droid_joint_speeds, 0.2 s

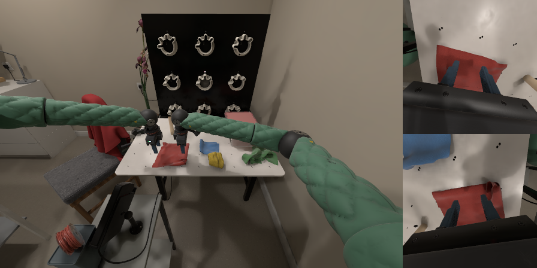R joints 74 15 -83 91 -110 91 163, 775 130 71, 8 0 -100, -100 -2 -8, 47. L joints 101 50 -119 107 -93 66 146, 768 283 72, 8 0 -100, 100 0 8, 47. Torso joints 645. Base. Head 2 36. Camera 152 7 638, 80 3 -60, 4 -100 0

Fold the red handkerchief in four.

[0.05, -0.27, 0.03, -0.70, 0.13, -0.04, -0.41, 0.57, -0.09, -0.30, 0.04, -0.59, 0.35, 0.03, -0.47, 0.60, -0.006, 0.000, 0.000, 0.00, 0.00, 0.00]
